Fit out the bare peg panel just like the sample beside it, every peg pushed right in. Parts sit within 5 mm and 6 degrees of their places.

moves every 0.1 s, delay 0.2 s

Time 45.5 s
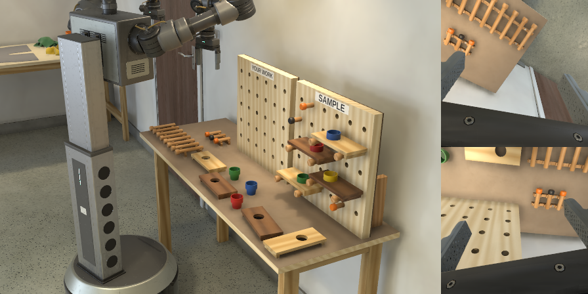C522 R484656878500600500429500571110e520581829 L420633938500600500429500570110e369549973

hold
R500497500 L500497500
R500490500e500490500 L500490500e500491500
R500481500e500482500 L500481500e500482500
R500476500e500476500 L500476499e500476500
R499478499e500478500 L499478499e500478500
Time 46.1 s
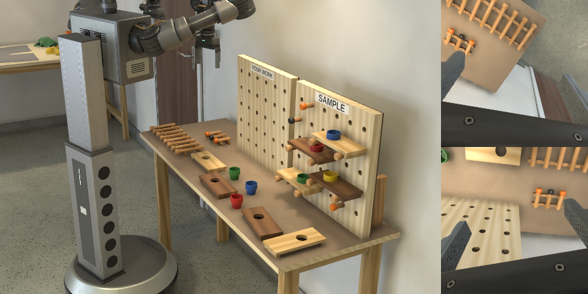C522 R485652878500600500429500571110e519577828 L420629938500600500429500570110e368546973

R499484500e501483501 L499484500e501482501
R500492500 L500492500
hold
hold
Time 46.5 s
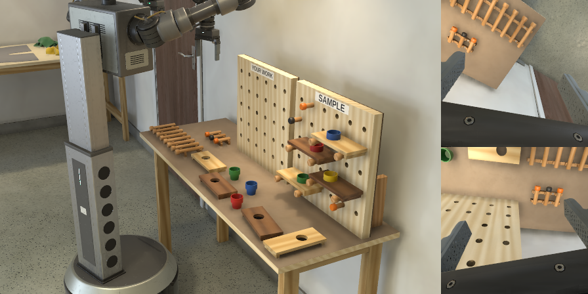C522 R484646878500600500429500571110e520570829 L420622938500600500429500570110e369539973

hold
hold
hold
B496500504
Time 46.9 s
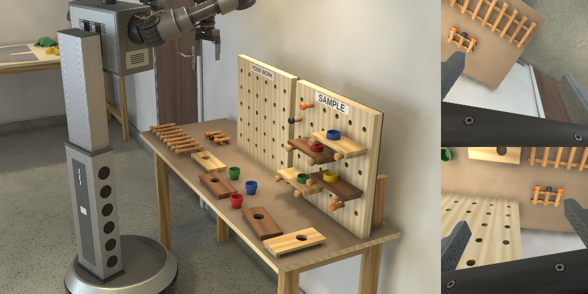C522 R485646878500600500429500571110e520570829 L420622938500600500429500570110e369539973

B486500513
B473499527
R495498498 L495498498 B460499540
B449498550
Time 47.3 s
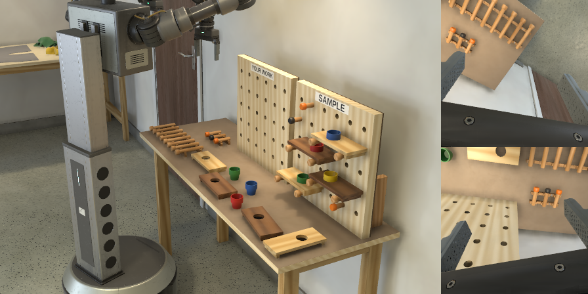C522 R481647879499600500427500568110e517570830 L415623936499600500426500568110e360539969

L491498496 B441497556
R496498498 B437496561
B437496560
B441497556
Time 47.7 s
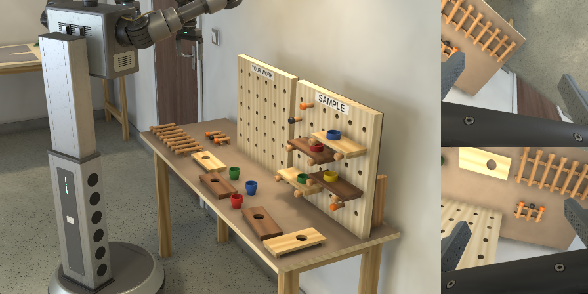C522 R458646877500600500417500555110e503570836 L382622923500600500416500555110e326539947

B447497550
L504500501 B456498542
R502501501 B467499531
R502501502 B480499517
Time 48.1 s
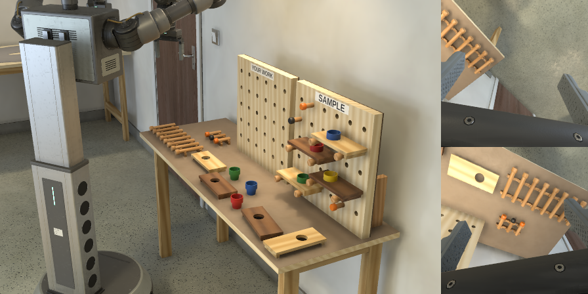C522 R438646872500600500409500541110e489570839 L357622905500600500409500541110e297539921

hold
R505502503 L505501504
hold
hold
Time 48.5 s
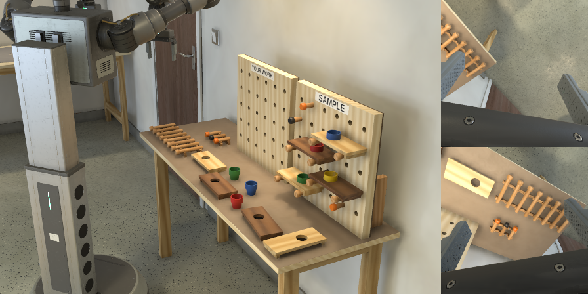C522 R435646870500600500408500539110e486570838 L352622901500600501408500538110e292539915

hold
R496498497 L496499497
hold
hold
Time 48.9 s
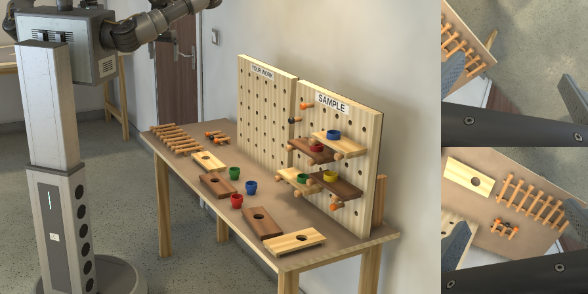C522 R435646870500600500408500539110e486570838 L353622902500600500408500538110e292539915

hold
hold
hold
R500502500501506500460e499496498
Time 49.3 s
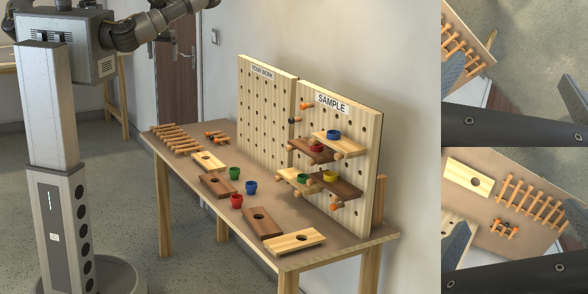C522 R435646871500600500408500539110e486570838 L353623902500600500408500538110e292539915

R501506501501512499460e499492497
R504511504502521499460e496487496
R507515507503529498460e493484498
R510519509503538497463e490483503
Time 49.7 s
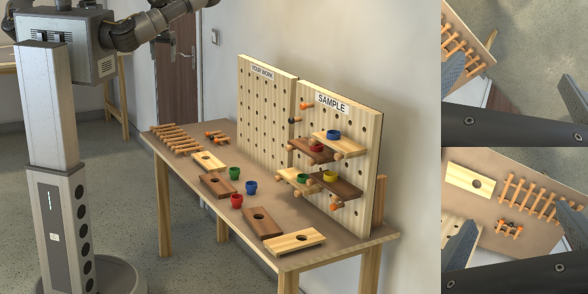C522 R436648871501600501415500552077e485568838 L352622902500600500408500538110e292539915

R511522508503542497500e491491508
R511523508503545496500e490495513
R511524508503546496500e490501517
R512524508502547495500e491507520
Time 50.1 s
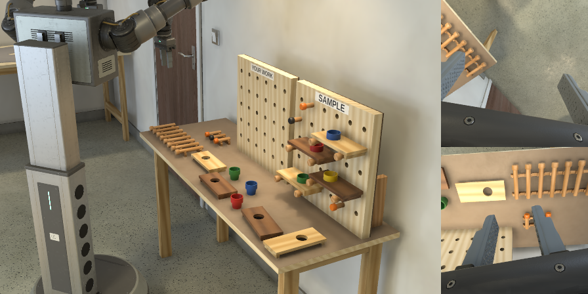C522 R440657874507600503455500589040e481564841 L353622902500600500408500538110e292539915

R512524507501546495500e493513521
R512524507499546495500e494516521
R511523507499546496500e495517519
R510523506498546496500e496519518
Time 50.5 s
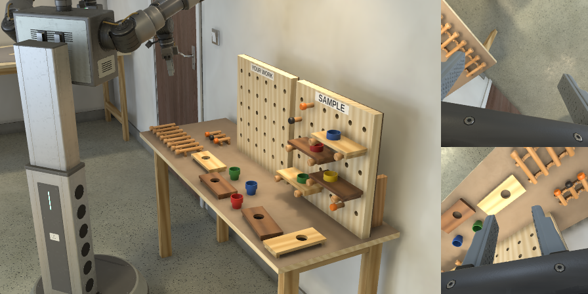C522 R445667877514599497518500598040e478568849 L353622902500600500408500538110e292539915

R510524505498546496500e496520516
R509524505497546496500
R509524506497546497500
R508523506496546498500
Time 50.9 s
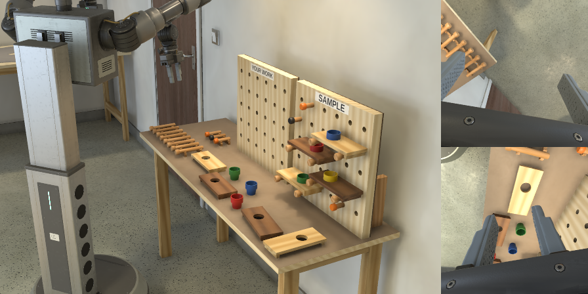C522 R449676880514598484573501569040e477576855 L353622902500600500408500538110e292539915

R508524506496546498500
R508524507495545498500
R507524507495546499500
R507523508496546500500
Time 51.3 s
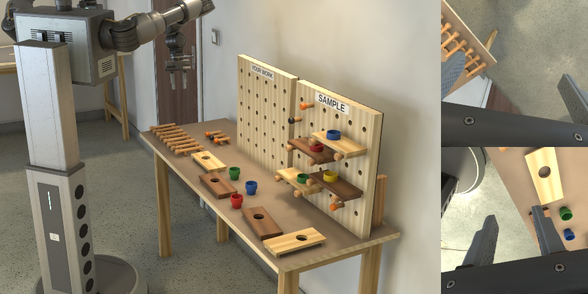C522 R452686882502596473599501512040e479587858 L353622902500600500408500538110e292539915

R507523508496546500500e510526493
R506524509496546501500e510527491
R506524509496546502500e511528487
R506524510497545503500e516532482
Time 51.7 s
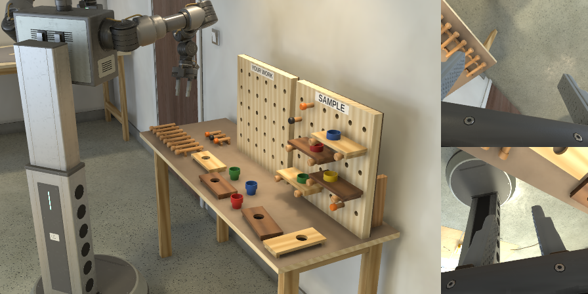C522 R455695886483594471587500450040e482597855 L353622902500600500408500538110e292539915

R507523511498545504500
R507524512498546505500
R508524512499547505500
R508524513500546504500
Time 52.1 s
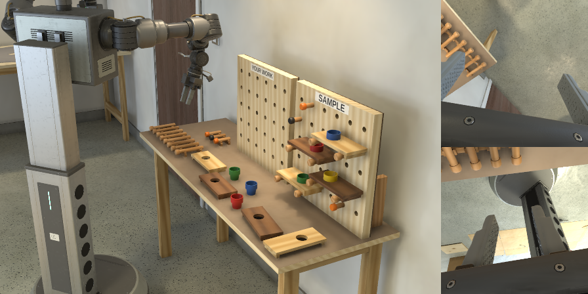C522 R457705890464592484541500409040e488610847 L353622902500600500408500538110e292539915

R509523513501546504500
R509523514501546505500
R511523514502546505500
R511523514503546504500
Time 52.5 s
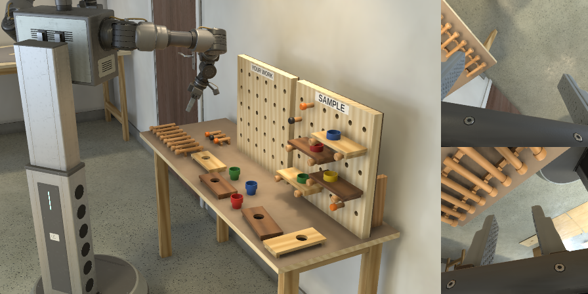C522 R461714895456589510478500402040e494622833 L353622902500600500408500538110e292539915

R512523514504546504500e505525466
R513522514504546504500e502523471
R513522514504547503500e499524476
R513523513505547502500e496526481
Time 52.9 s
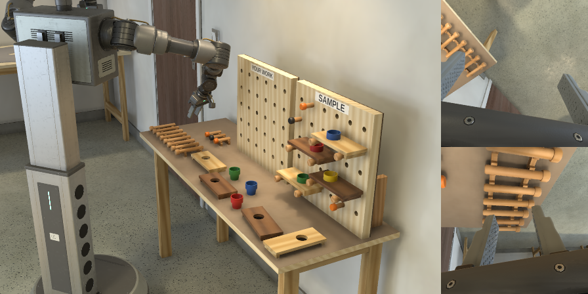C522 R466724901467586539425500434040e496632820 L353622902500600500408500538110e292539915

R514523512505546502500
R516523511506546501500
R515523511506546500500
R515523509506546499500
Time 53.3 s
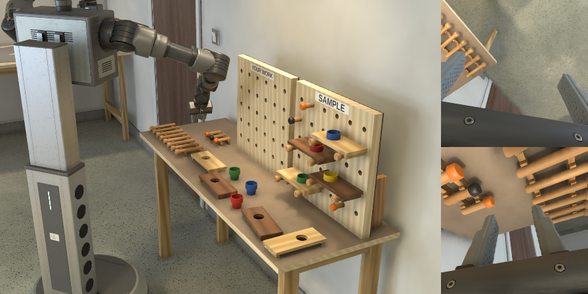C522 R473733905496582556400500493040e493643815 L353622902500600500408500538110e292539915

R515522508505546498500e477533515
R515522507504546497500e472534522
R514522507504544496500e467535526
R512520505503540496500e465534525
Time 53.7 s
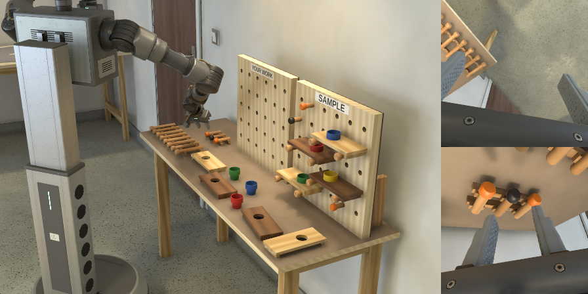C522 R480742908533579553415500553040e484656819 L353622902500600500408500538110e292539915

R509517504503535496500e465529524
R505512502502525497500e472520519
R502508501501517498500e479513515
R501503501500509499500
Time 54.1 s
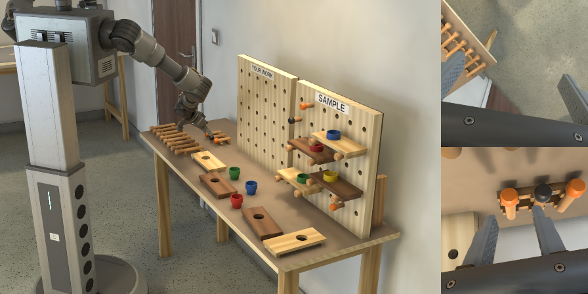C522 R484750910557575534450500586040e472668828 L353622902500600500408500538110e292539915

hold
hold
hold
hold
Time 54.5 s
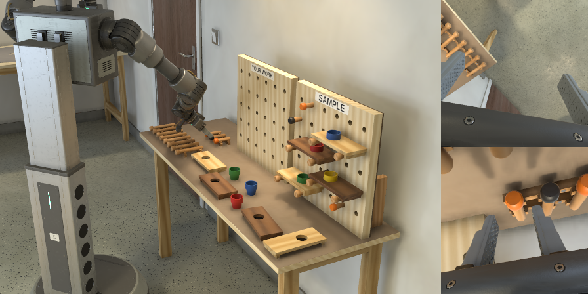C522 R485751910560574529457500590040e469669830 L353622902500600500408500538110e292539915

hold
hold
R500499501
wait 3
R505507502
R511514504
R515520507
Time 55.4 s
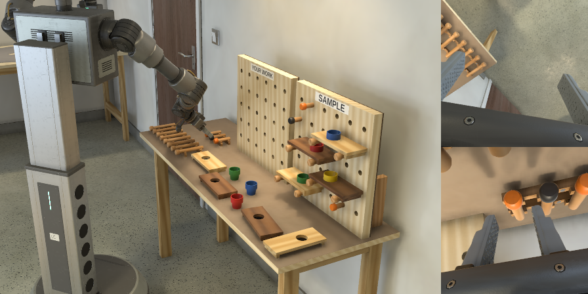C522 R485751910560574529457500590040e469669831 L353622902500600500408500538110e292539915

R516522508
R515520507
R513516506500500500460
R508509504
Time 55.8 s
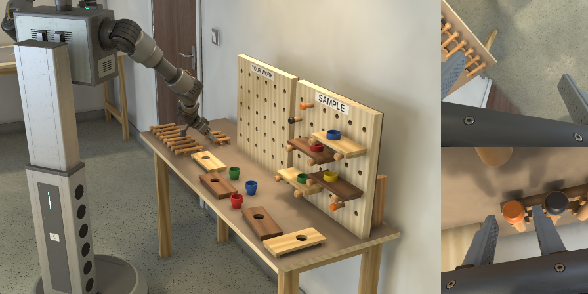C522 R491759913560574529457500590040e464671836 L353622902500600500408500538110e292539915

R503504501
R500501500
hold
hold
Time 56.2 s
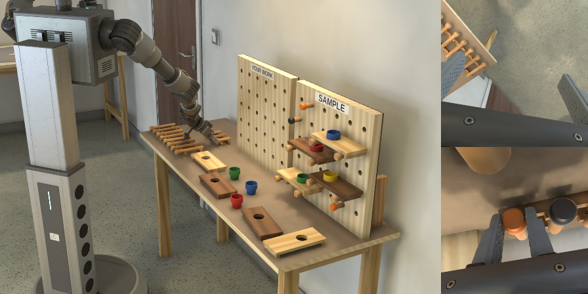C522 R494762914560574529457500590025e461671839 L353622902500600500408500538110e292539915

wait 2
R500499499
R500491499
R501482497
R501475489e526490480
R502474477e530489470
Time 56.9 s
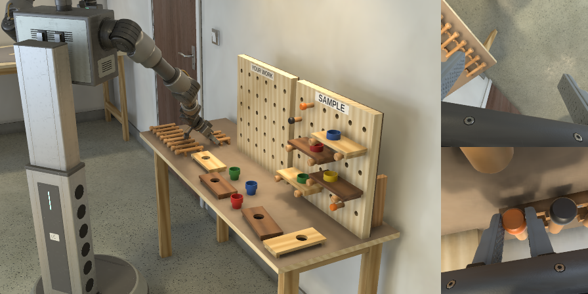C522 R493760914560574529457500590025e464670836 L353622902500600500408500538110e292539915

R502481460e532490459
R503490446e530490451
R504496435e529488447
R506497432e527483447
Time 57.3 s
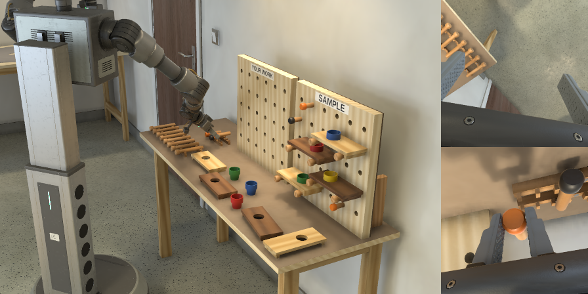C522 R494751903560574529457500590025e476666822 L353622902500600500408500538110e292539915

R510498432e525479451
R514498432500500500500
R520498433
R525497436
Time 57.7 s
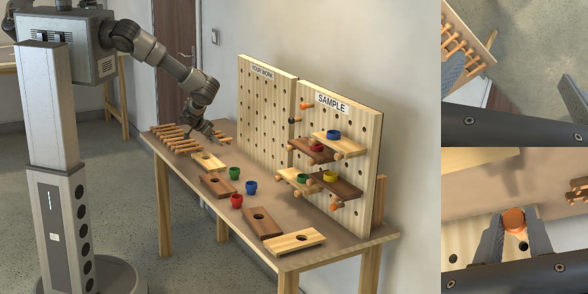C522 R497750876560574529457500590025e486659802 L353622902500600500408500538110e292539915

R531498439
R534497441e512472467
R537497442e510472470
R538497443e508473472
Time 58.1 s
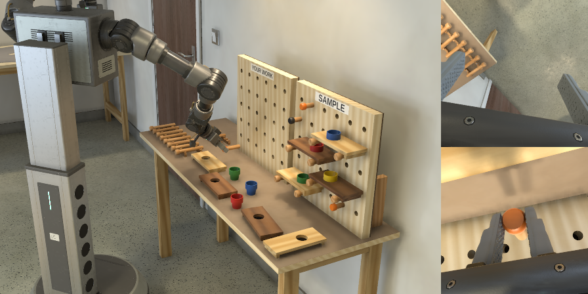C522 R507749851560574529457500590025e492648786 L353622902500600500408500538110e292539915

R538497443e505477473
R535497447e503479477
R529497454e502484483
R523498464
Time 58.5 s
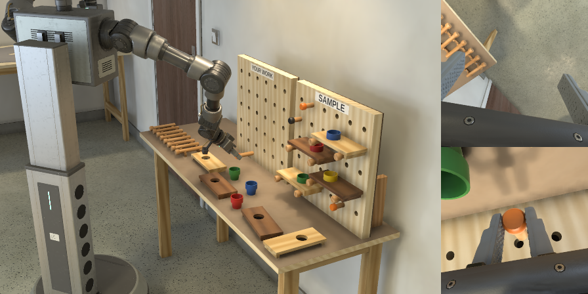C522 R522748828560574529457500590025e494638775 L353622902500600500408500538110e292539915

R521499481
R523499496
R523499506
R520500509
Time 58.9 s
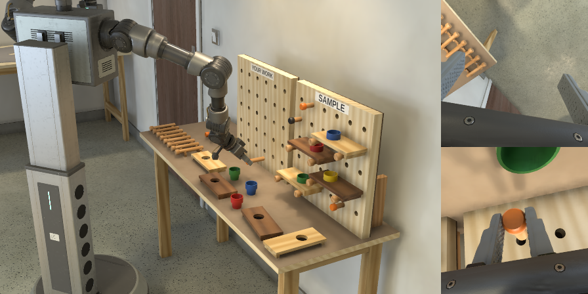C522 R532747816560574529456500590025e495635772 L353622902500600500408500538110e292539915

R512500506
hold
hold
hold
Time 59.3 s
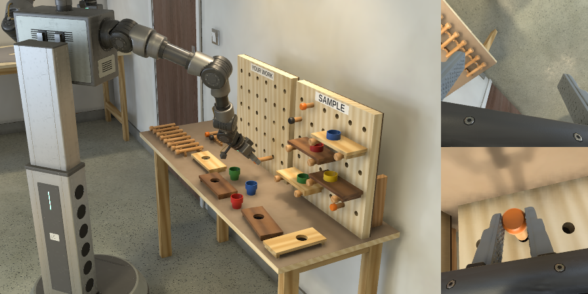C522 R538747819560575529457500590025e495635774 L353622902500600500408500538110e292539915

hold
hold
R501499501500499500500
R502499502
R503498502
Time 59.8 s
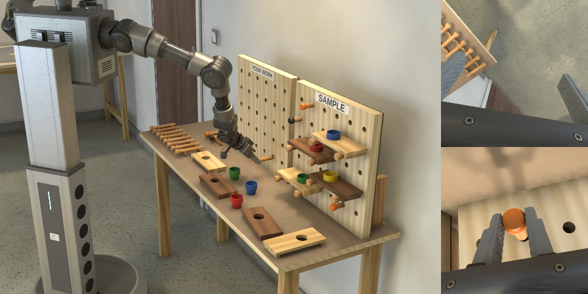C522 R538747819560574529457500590025e495635774 L353622902500600500408500538110e292539915

R504499503
R505499503
R506500503
R506500502
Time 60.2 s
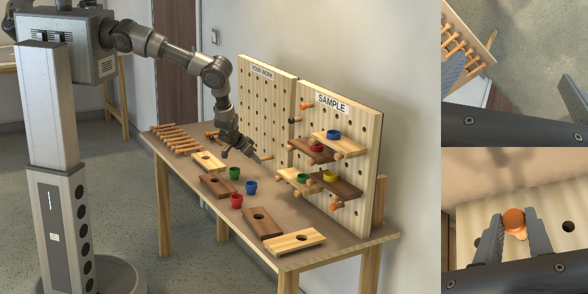C522 R540747820560574530456500590025e495635774 L353622902500600500408500538110e292539915

R505500503
R505500503
R505500503
R505499503
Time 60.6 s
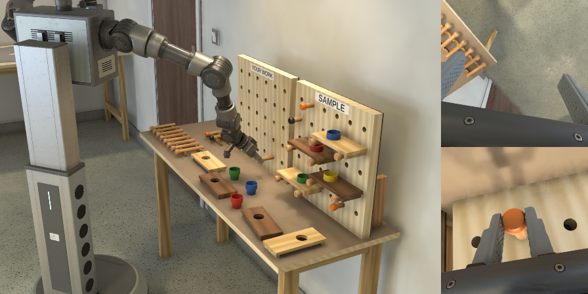C522 R542747821560574530456500590025e495636775 L353622902500600500408500538110e292539915

R505499503
R505500502
R506500503
R505499503
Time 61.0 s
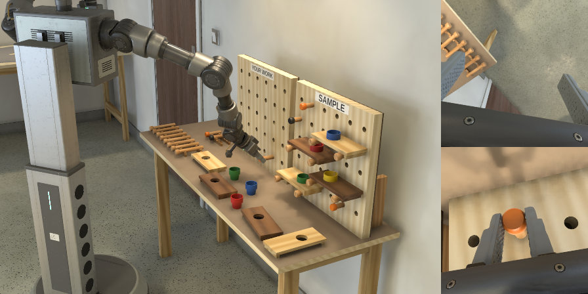C522 R544747822560574529456500590025e495636776 L353622902500600500408500538110e292539915

R506499503
R505500503
R506500503
R504500502
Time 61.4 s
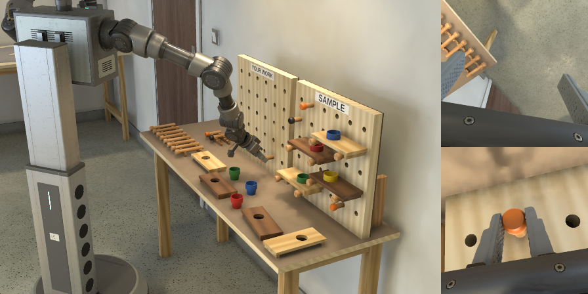C522 R547747823560574530456500590025e495637777 L353622902500600500408500538110e292539915

R504499502
hold
hold
R501501500500500500500
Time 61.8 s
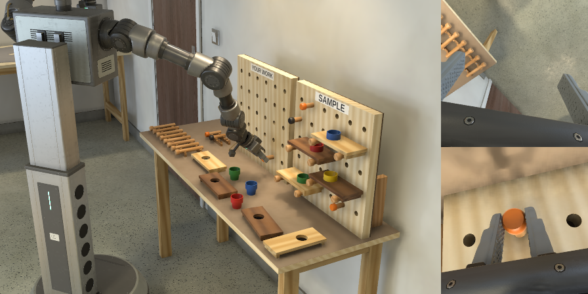C522 R547747823559575529456500590025e495637777 L352622902500600500408500538110e292539915

hold
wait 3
R500500500
hold
hold
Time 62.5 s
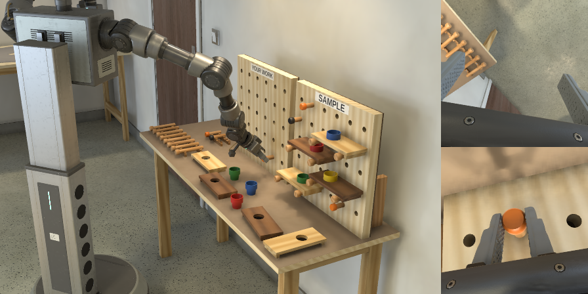C522 R547747823559575529456500590025e495637777 L353622902500600500408500538110e292539915

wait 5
R500500500500500500516
R502499501
R503499501
R504499501
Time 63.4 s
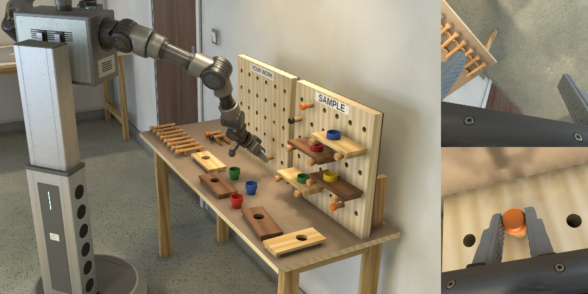C522 R547747823559575529456500590025e495637777 L353622902500600500408500538110e292539915

hold
hold
hold
R499499500
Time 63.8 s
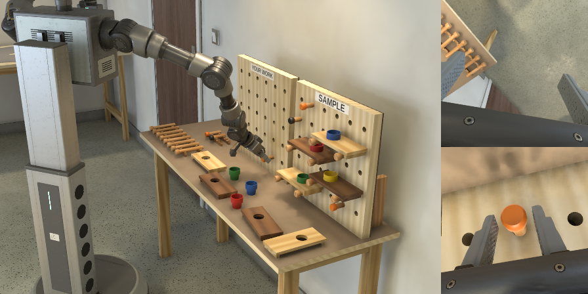C522 R548747823559575529456500590041e495637777 L353622902500600500408500538110e292539915

hold
hold
R499499500
R494493497
R487486495
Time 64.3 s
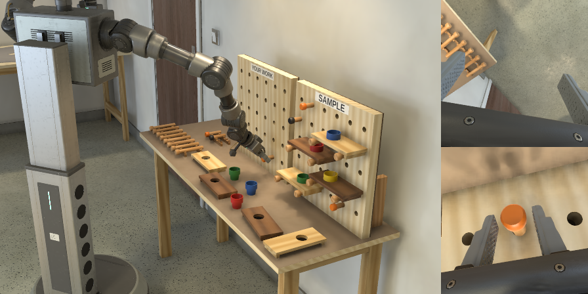C522 R548747824559575529456500590041e495637777 L353622902500600500408500538110e292539915

R475480497
R465479503500500501496
R456487517499500502500
R450498531498500504500
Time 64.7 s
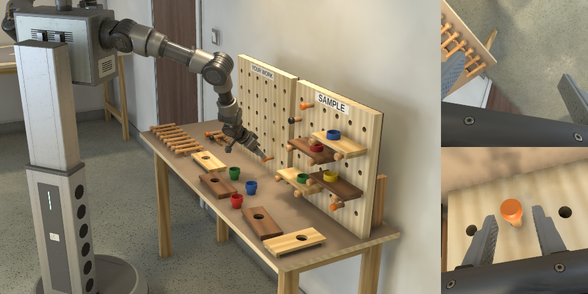C522 R539740823559575529456500590041e496630772 L353622902500600500408500538110e292539915

R446506541498500505500
R444509544498500505500
R443510544498500505500e497525528
R442509545498500505500e496527533
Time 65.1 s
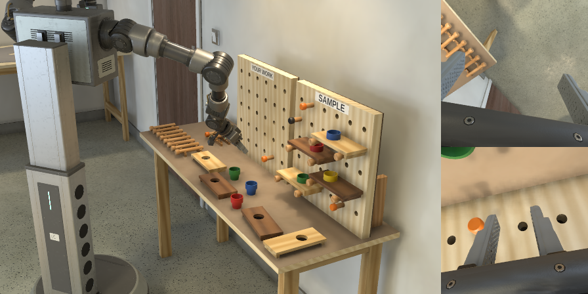C522 R519741837555579527456500590037e496634777 L353622902500600500408500538110e292539915

R443508544497500505500
R443509545497500505500
R444509544497501505500
R443509544498501505500
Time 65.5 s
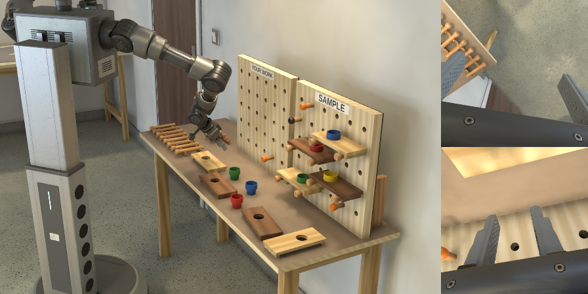C522 R496744854549583524456500590037e493646790 L353622902500600500408500538110e292539915

R443509543498500504500
R443509543497500504500e460550536
R447508540497500504500e452552527
R454507534497500504500e453545521
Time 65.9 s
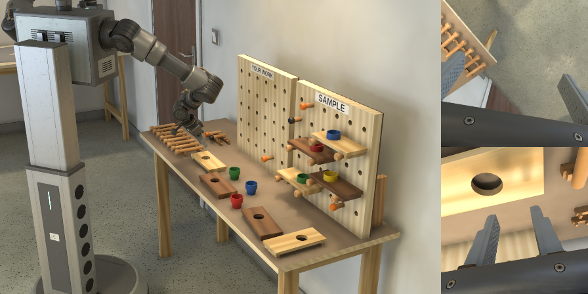C522 R473748873544587522456500590037e482664806 L353622902500600500408500538110e292539915

R465506525498500503500
R476504518499500502500
R489502509
hold
